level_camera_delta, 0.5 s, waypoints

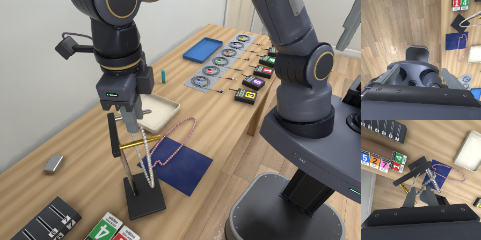R -95 297 303, 0 100 0, 12 0 99, 26. L 260 131 238, 0 100 0, -72 0 70, 110. Camera 592, -1 70 71, 100 2 0

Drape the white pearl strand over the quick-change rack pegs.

R505449502500500500524 L500500500500500500500
